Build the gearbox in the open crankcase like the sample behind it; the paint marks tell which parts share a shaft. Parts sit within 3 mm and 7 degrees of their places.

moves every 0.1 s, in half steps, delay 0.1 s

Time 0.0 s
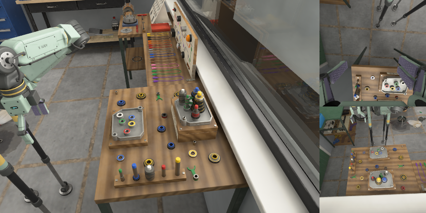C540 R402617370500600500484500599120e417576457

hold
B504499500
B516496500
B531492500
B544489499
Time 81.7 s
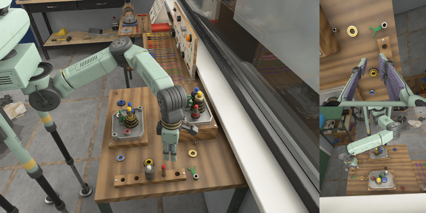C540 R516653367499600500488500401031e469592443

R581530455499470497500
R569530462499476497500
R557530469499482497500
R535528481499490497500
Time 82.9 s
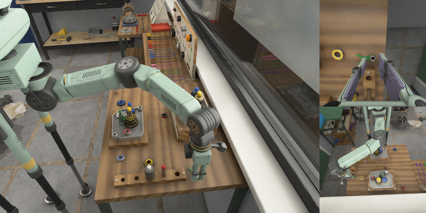C540 R534663356500600500508500400031e474601425

R500526500
R502524501
R500516500
R500508500500500500479
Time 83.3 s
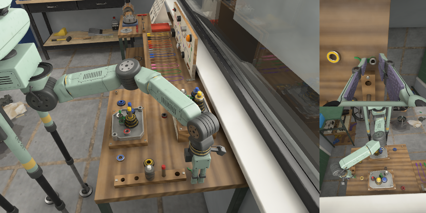C540 R534668356500600500508500400031e474603425

R500504500
hold
R500502500
hold
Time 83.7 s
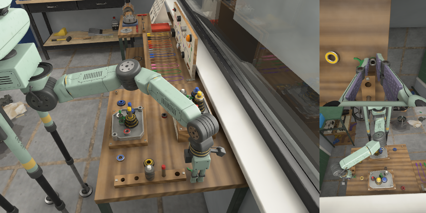C540 R534668356500600500508500400017e475603425

hold
R500480500
R499456502
R493432510500504500500
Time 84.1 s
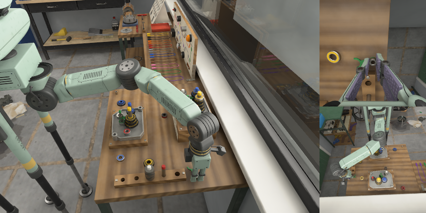C540 R534664356500600500508500400016e474601425

R483428523500510500500
R466432544500522500500
R447446564502530501500
R439456577501534503500
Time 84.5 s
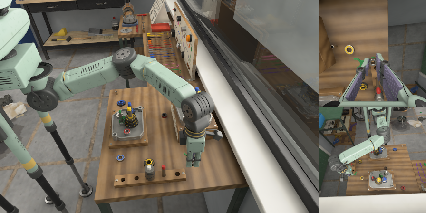C540 R526650366501600500493500400016e470592437

R436466578499536502500e467482597
R433470579499538502500
R432472578501536503500
R428472576501536503500
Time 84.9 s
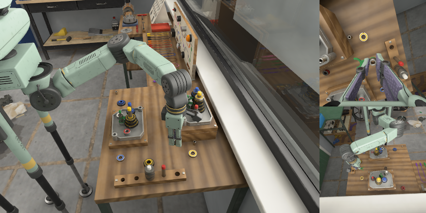C540 R512643383501600499467500406016e462588458

R427472574501536503500
R424472570501536503500
R419470568501538503500
R416470560501536503500
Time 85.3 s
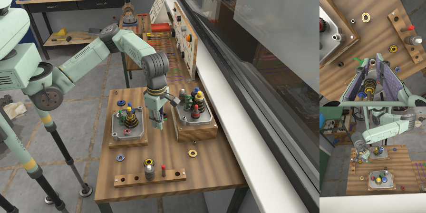C540 R496636398501600500443500418016e449586475

R415472557501536503500
R414472554501536503500
R411472551501536503500
R407472551501536503500
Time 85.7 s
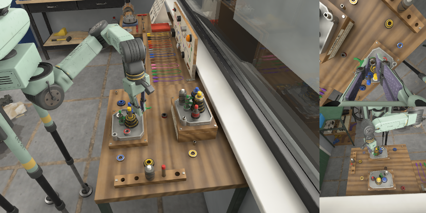C540 R477630410501600500423501436016e435587489

R412476549499534502500e444530548
R422490543499532502500e444528544
R437508534501526503500e438504532
R458530522501520503500e454506522
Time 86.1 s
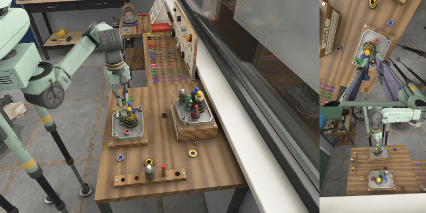C540 R460628420501600500410501456016e422591498

R480546510501516503500e484522515
R494546504
R498530499
R498514499
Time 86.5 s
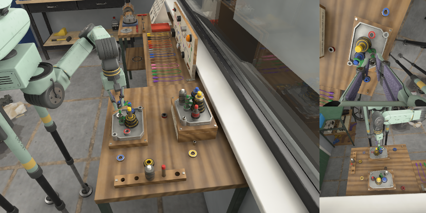C540 R458636421500600500407500462016e420595501

R500504500
hold
hold
R501504498498504499500
R501510498498506499500
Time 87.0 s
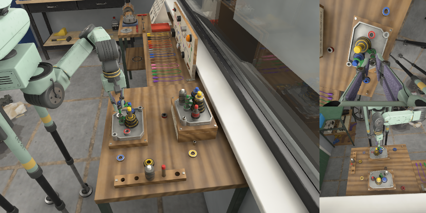C540 R458637421500600500407500462016e420596501

R500514500
R500514500
R500518500
R500520500
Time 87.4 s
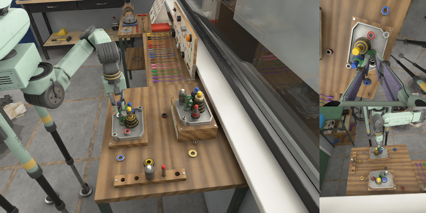C540 R458640421500600499407500464016e420598501

R500520500
R500520500
R500516500
R500510500
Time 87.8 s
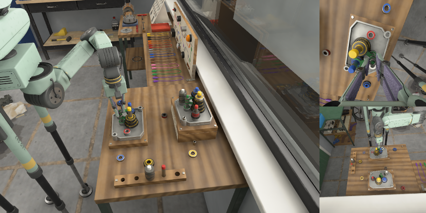C540 R458645421500600500407500464016e420600502

R500504500
R500502500
hold
hold
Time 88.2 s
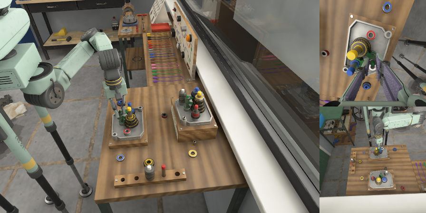C540 R458646421500600499407500464016e420600502

R500500500502500501510
R500500500502500501508
R500500500500500500500
hold
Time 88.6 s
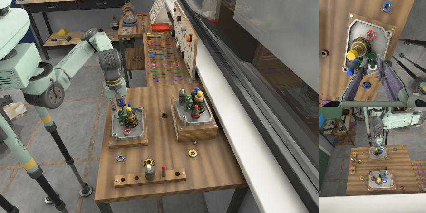C540 R458646421500600500407500464024e420600502

hold
hold
R500476500
R500452500
R500432500
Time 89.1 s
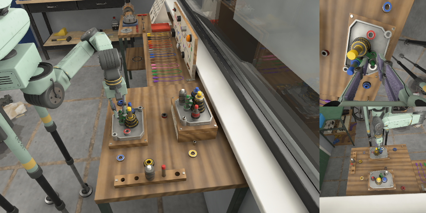C540 R458642421500600500407500464024e420597501

R502426496
R511440481
R523464466500500500503
R537492447
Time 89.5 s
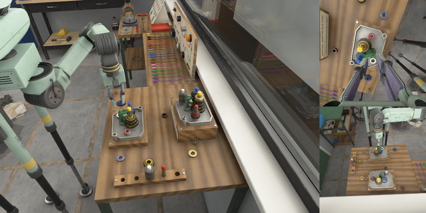C540 R459629419500600500407500464024e424590497

R546516431500500500511
R553532421
R555542418500500500513
R554546419
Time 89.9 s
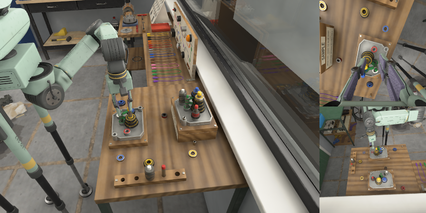C540 R469632404499600500406500465036e440586485

R554546419499500497512
R553548421
R551554425
R547562429498500499500
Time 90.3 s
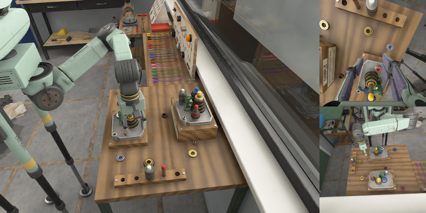C540 R481643386500600501406500465051e454587470

R541566438
R532566451
R522560468
R510546485
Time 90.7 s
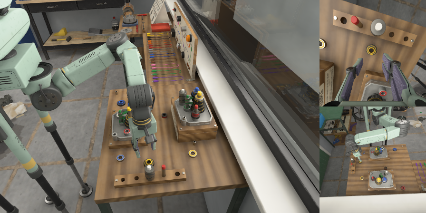C540 R489656374499600501406499465051e463593460

R505532494
R501516498
R500506500
hold
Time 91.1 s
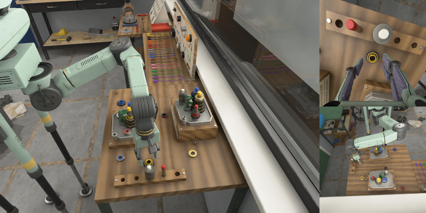C540 R490662372500600500406500465051e464595459

hold
R500514500
R500526500
R500528500
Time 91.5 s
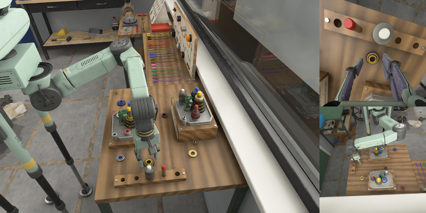C540 R490665373500600500406500465051e464597459

R500524500
R500516500
R500508500500500500480
R500504500
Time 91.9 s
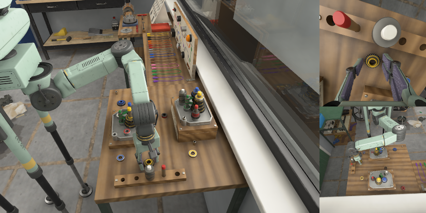C540 R490669373500600500406500465051e465598459

hold
R500502500
hold
hold
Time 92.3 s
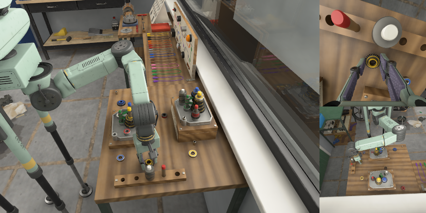C540 R490669373500600500406500465037e465598459

hold
hold
R498480504500500500490
R497456507
